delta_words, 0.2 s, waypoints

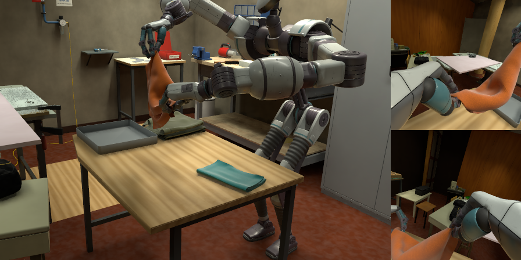R -172 177 1552, -6 90 -43, -78 -31 -55, 0, tips 19 51 153, 31 61 155, 5 64 156. L -77 349 1345, -30 71 63, 95 20 22, 0, tips 22 -52 151, 28 -71 154, 6 -67 153. Base. Camera 1372, 1 31 95, 100 -3 0

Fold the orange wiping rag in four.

R left 2 up 10 away 1 tipaway 1 tipleft 3t507533486i497478490m502487493 L left 3 down 11 away 7 tipaway 2 ccw 1 tipright 1t503477490i501519492m500505497 B500500500
